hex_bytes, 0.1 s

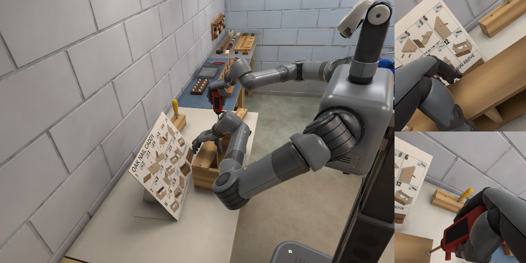R 40 595 1098, -7 100 7, -77 -10 63, 33, tips 2 18 121, 25 64 124, 6 72 124, -14 67 122. L -11 752 946, 1 100 9, 94 2 -35, 96, tips 16 10 123, 29 -102 125, 6 -103 124, -18 -104 121. Base. Camera 892, -5 57 82, 100 8 0

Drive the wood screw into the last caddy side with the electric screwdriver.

7F97F7805800800800CE5800800800800800800800800800800800800800800800800800800006800800800800800800800800800800800800800800800
